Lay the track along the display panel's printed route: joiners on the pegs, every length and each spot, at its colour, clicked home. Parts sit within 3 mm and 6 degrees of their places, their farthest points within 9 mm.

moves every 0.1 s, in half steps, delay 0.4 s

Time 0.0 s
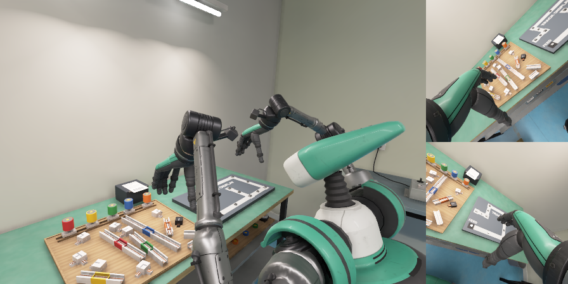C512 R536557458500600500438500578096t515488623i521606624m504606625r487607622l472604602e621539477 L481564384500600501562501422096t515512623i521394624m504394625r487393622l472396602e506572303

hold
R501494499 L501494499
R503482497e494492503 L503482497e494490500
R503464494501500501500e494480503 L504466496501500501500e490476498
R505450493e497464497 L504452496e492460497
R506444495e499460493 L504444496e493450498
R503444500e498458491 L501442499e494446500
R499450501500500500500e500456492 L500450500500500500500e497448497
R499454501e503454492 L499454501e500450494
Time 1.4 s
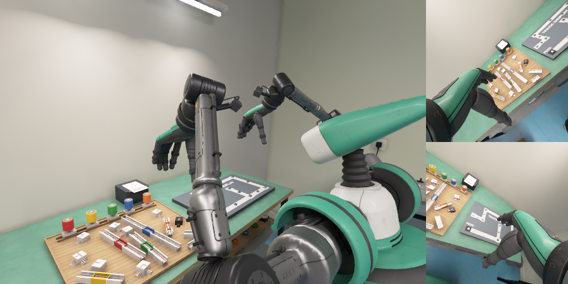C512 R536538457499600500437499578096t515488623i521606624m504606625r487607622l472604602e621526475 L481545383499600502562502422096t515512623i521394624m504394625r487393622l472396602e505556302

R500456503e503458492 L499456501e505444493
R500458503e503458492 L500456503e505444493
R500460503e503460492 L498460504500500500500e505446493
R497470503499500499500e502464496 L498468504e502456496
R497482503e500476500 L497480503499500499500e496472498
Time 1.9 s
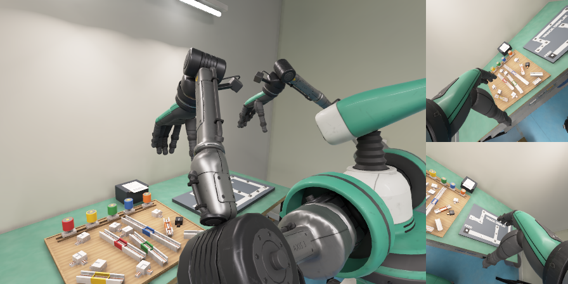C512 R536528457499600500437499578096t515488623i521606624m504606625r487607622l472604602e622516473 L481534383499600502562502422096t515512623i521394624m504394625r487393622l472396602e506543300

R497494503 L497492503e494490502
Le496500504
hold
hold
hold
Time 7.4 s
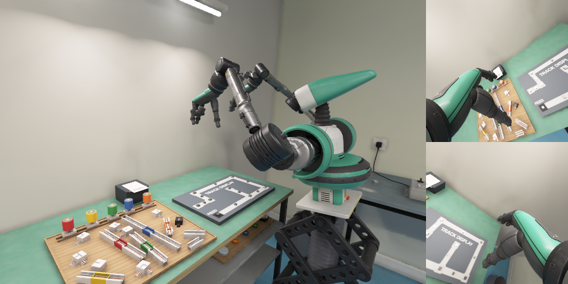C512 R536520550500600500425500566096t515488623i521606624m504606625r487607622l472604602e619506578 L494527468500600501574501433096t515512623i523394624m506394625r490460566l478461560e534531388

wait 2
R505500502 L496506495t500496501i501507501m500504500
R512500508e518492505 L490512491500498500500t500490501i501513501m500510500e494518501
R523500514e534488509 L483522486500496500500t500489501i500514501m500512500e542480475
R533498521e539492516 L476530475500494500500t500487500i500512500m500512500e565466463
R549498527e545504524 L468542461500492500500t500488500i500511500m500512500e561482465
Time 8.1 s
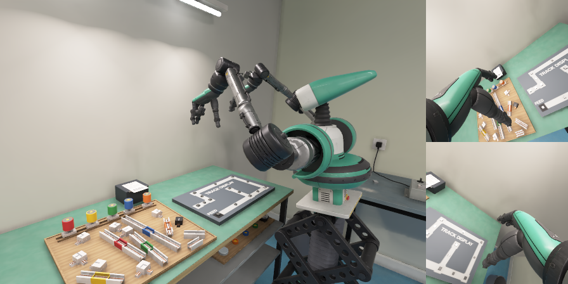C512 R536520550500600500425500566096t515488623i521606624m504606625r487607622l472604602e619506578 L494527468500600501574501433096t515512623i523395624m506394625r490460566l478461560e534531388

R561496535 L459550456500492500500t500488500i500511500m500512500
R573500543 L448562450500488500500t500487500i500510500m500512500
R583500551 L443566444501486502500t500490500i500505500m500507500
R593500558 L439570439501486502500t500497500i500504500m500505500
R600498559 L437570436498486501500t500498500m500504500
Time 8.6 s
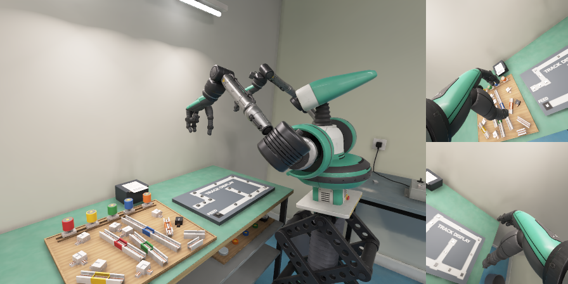C512 R544520555499600500425500566096t515488623i521606624m504606625r487607622l472604602e627505581 L488535462500600501577501436065t515494624i524416626m506412625r490460566l478461560e542529383

R602498560 L436570436498486501500t500495499i500504499m500504499r500500499l500500499
R600500561 L434570437500486500500t499500500i500500499m501501500
R600500561e598540510 L433572435500486500500t500499500i500499500
R600498561 L435572434498486501500
R602498560 L435572434499486503500r500500501
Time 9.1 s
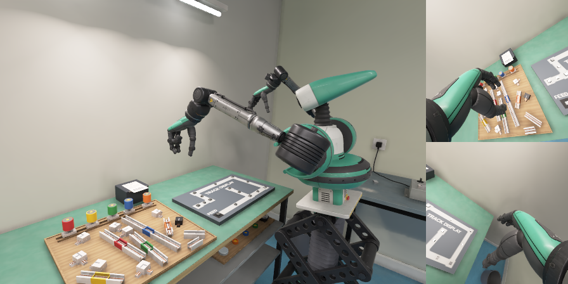C512 R567520568499600500425499566096t515488623i521606624m504606625r487607622l472604602e647512590 L473552447500600501584501446045t515484624i524424626m506423625r490460566l478461560e551529378

R600500561 L436570436499486503500
R600500561 L434570437498486501500
R598500560 L434572437498486501500
R597500558499500498500 L434572437498486501500
R591498554 L434570437499486503500
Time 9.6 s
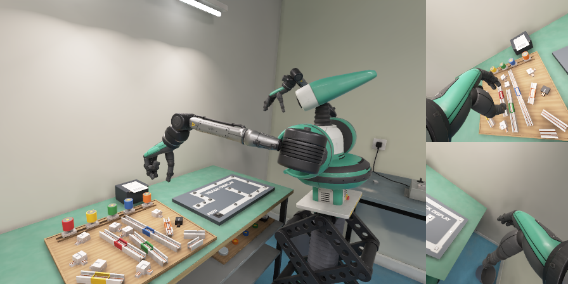C512 R592520584499600500425499566096t515488623i521606624m504606625r487607622l472604602e671523593 L456570431500600501590501456043t515482624i524424625m507424625r490460566l478461559e551530378

R582498549 L434570437499486503500
R570500542 L434572439498486501500
R556500535 L437572444500488500500
R542500527 L444568450501488502500
R529500518500500500500 L451564458499490503500
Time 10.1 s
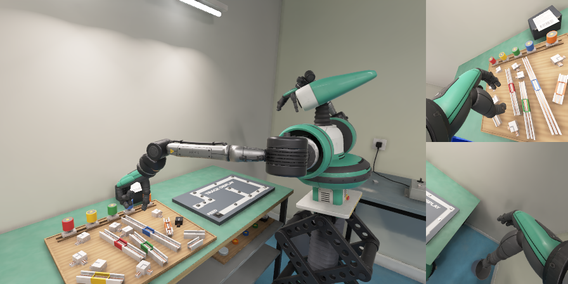C512 R616520599499600500425500566096t515488623i521606624m504606625r487607622l472604602e689535588 L439588415500600501594501467043t515482624i524424625m507424625r490460566l478461559e543534381

R520500511 L461558465498492501500
L469550474500494500500
L476540480500494500500
L484530489
L493520494
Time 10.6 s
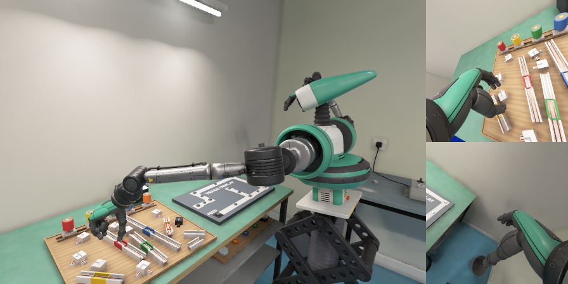C512 R628520606499600500425500566096t515488623i521606624m504606625r487607622l472604602e696540585 L425605402499600501597501477043t515482624i524424625m507424625r490460566l478461559e532542387

hold
L500502500
hold
hold
hold
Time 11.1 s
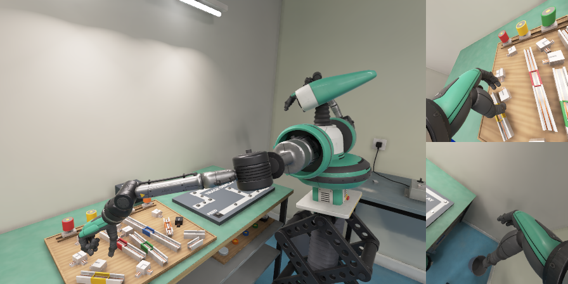C512 R629520606500600500425500566096t515488623i521606624m504606625r487607622l472604602e696540584 L421614398500600501598500480043t515482624i524424625m507424625r490460566l478461559e526548392

L500498500 E500507
E500529
E500558
E500580
E500582
E500560
hold
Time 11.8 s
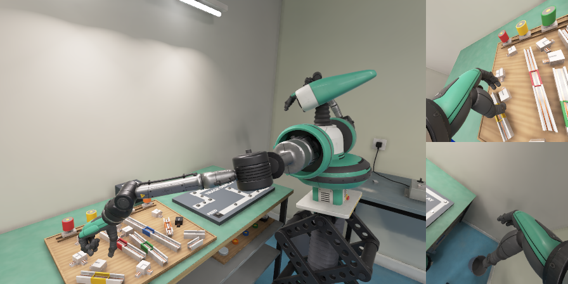C512 R629520606500600500425500566096t515488623i521606624m504606625r487607622l472604602e696540584 L421614398500600501598500480043t515482624i524424625m507424625r490460566l478461559e526548392

hold
hold
hold
hold
hold
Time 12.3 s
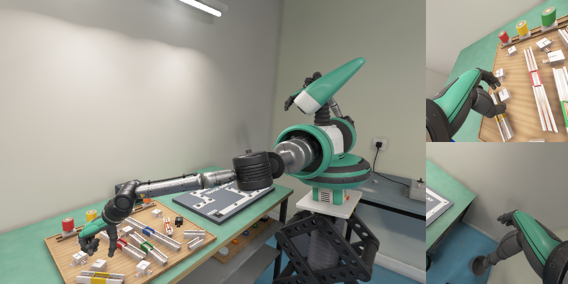C512 R629520606500600500425500566096t515488623i521606624m504606625r487607622l472604602e696540584 L421614398500600501598500480043t515482624i524424625m507424625r490460566l478461559e526548392

L500502500
L497506499
L495514498501502502500
L491522499
L491528499499504503500
L494530501
L497528499500502500500
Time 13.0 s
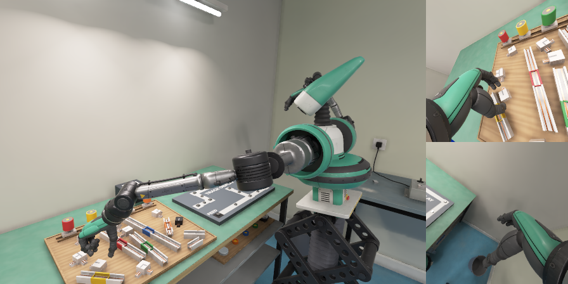C512 R629520606500600500425500566096t515488623i521606624m504606625r487607622l472604602e696540584 L421614398500600501598500480043t515482624i524424625m507424625r490460566l478461559e526548392

L499524498t500499500i500502500m500502500
L500518500t500495500r500500499
L500512500t500499500
hold
L500500500
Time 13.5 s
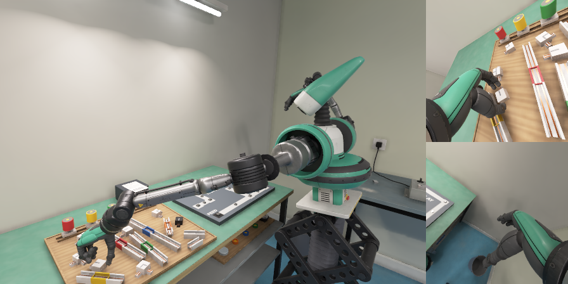C512 R629520606500600500425500566096t515488623i521606624m504606625r487607622l472604602e696540584 L419621398499600501597502477043t515482624i524424625m507424625r490460566l478461559e523551395

hold
Lt500495500i500506500m500506500
Lt500489500i500511500m500511500
Lt500496500i500502500m499502500
Lt501485496i499507498m499507497r500500498l501499498
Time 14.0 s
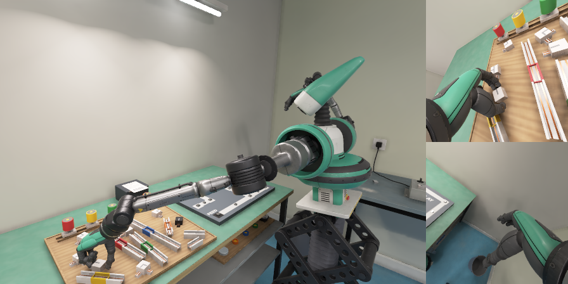C512 R629520606500600500425500566096t515488623i521606624m504606625r487607622l472604602e696540584 L419624398499600501597502477040t515481624i524426625m507426625r490460566l478461559e523552396

Lt503473491i498512496m499512495r500500497
Lt503467487i498517494m499517493r500500497l501499497
Lt503470488i498517495r500500497
Lt503469488i498518495r500500497l500500498
Lt503469487m500516494r500500497l500500498
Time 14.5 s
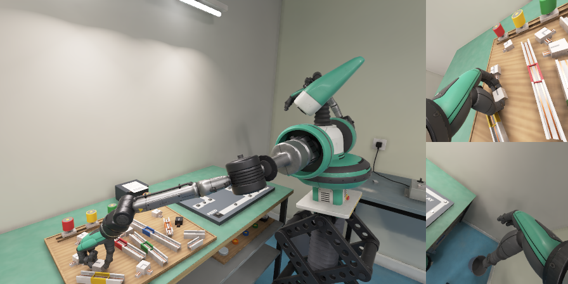C512 R629520606500600500425500566096t515488623i521606624m504606625r487607622l472604602e696540584 L419624398499600501597502477025t515472624i524432625m506432625r490460565l479461558e523552396

Lr500500497l500500498
Ll500499498
L500498500t503470488i498517495m500515494r500499497l500499498
L500496500
L500490500t503472489i498516495l500499498
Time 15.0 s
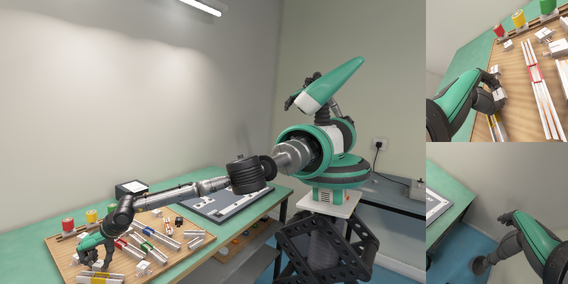C512 R629520606500600500425500566096t515488623i521606624m504606625r487607622l472604602e696540584 L419624398499600501597502477023t515472624i523433625m506433625r490460560l479460555e523552396

L504480505500504500500t502473490i498515495m499514495r499499499
L510472513500508500500t502474490i498514495m499513495
L520468526500518500500t502475491r499498499
L530468539500526500500t503476491i498513496
L541472554500536500500t503475491
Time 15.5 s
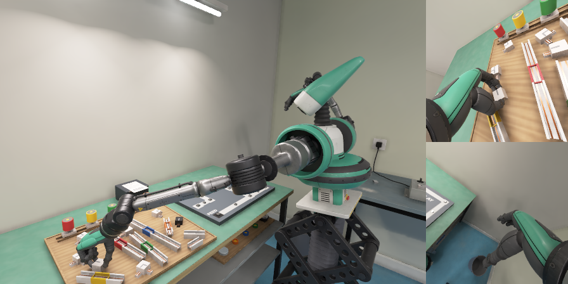C512 R629520606500600500425500566096t515488623i521606624m504606625r487607622l472604602e696540584 L419623398499600501597502477023t515472624i524433625m507433625r491459557l478459552e523552396

L549480568500542500500t503474491
L556490580502550499500t503473490i498514495m499514494
L561498587501554497500
L562500589501558497500
L562500589502558499500t503471489i498515495m499514494
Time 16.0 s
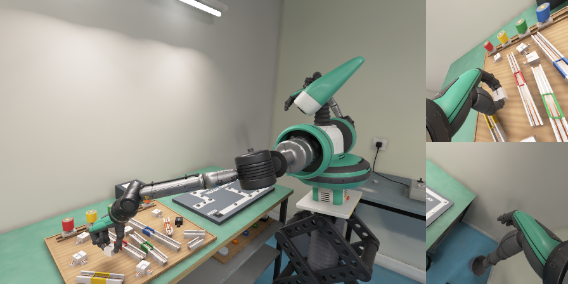C512 R629520606500600500425500566096t515488623i521606624m504606625r487607622l472604602e696540584 L426615407498600500590502457024t515472624i524433625m507433625r490457556l478458551e528547391

L563500590502558499500t504469488i498516495m499515494
L563500590502556499500
L563500590501556497500
L563500590501558497500
L563500590499558498500
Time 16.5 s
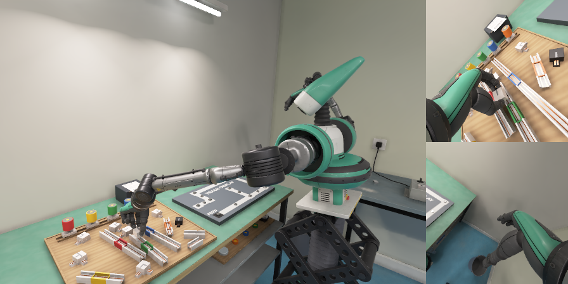C512 R629520606500600500425500566096t515488623i521606624m504606625r487607622l472604602e696540584 L441614429498600501561502420024t515472624i523433625m506433625r490457556l478458551e532543387

L561498591502556499500
L563500590502556499500
L563500590501556497500
L563500590499556498500
L563498590499556498500
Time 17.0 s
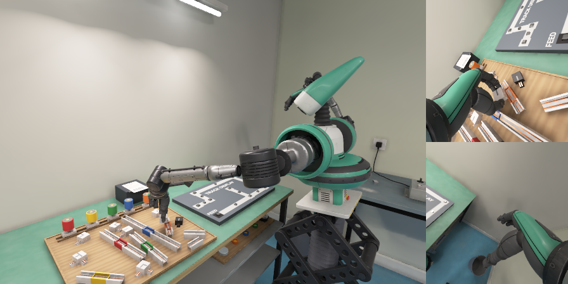C512 R629520606500600500425500566096t515488623i521606624m504606625r487607622l472604602e696540584 L457614451499600501515501401023t515472624i523433625m506433625r490457556l478458551e530545389

L562498589500556500500
L561498585502554499500e462524549
L555500577501548497500
L546500565499540498500
L537508550499530498500t503470488
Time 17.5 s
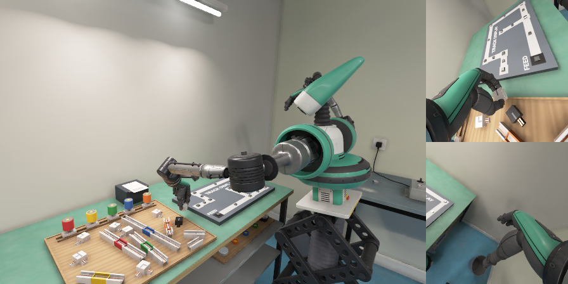C512 R629520606500600500425500566096t515488623i521606624m504606625r487607622l472604602e696540584 L473614474500600501466501406023t515472624i523433625m506433625r490457556l478458551e523550396

L526510535500522500500
L515512520502512499500
L507508510502506499500
hold
hold
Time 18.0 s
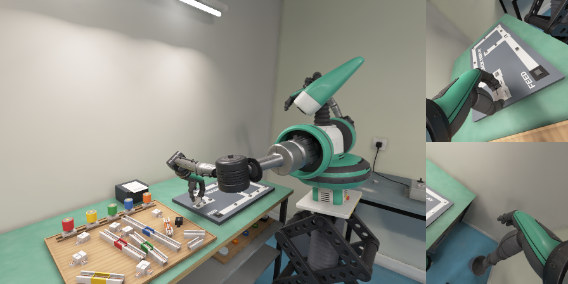C512 R629520606500600500425500566096t515488623i521606624m504606625r487607622l472604602e696540584 L485615491501600500435501424023t515472624i523433625m506433625r490457556l478458551e515556407

hold
L501510497501490502500
L501518497501482502500
L501520497
L499516498
L500516500
